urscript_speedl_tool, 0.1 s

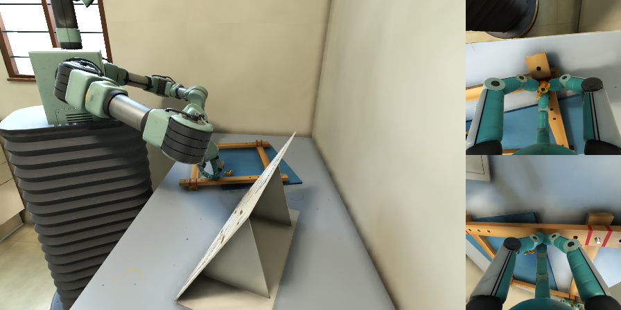R -59 456 839, 28 95 13, -83 17 53, 0, tips 0 -6 146, 2 4 145, -7 1 146. L -162 470 1170, -3 100 -4, -33 3 94, 15, tips 0 16 132, 14 -9 132, -12 -7 132. Base. Camera 500, 1 41 91, 100 -1 0

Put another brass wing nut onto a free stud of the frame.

speedl(in_tool([0.000, 0.000, 0.000, 0.00, 0.00, 0.00]), a=5) # right
rq_move(200) # right
set_thumb([0.000, 0.000, 0.000]) # right
set_index([0.000, 0.000, 0.000]) # right
set_middle([0.000, 0.000, 0.000]) # right
speedl(in_tool([0.001, 0.006, 0.001, -0.05, 0.04, 2.10]), a=5) # left
rq_move(254) # left
set_thumb([0.000, 0.000, 0.000]) # left
set_index([0.000, 0.000, 0.000]) # left
set_middle([0.000, 0.000, 0.000]) # left
set_base([0.000, 0.000, 0.00])
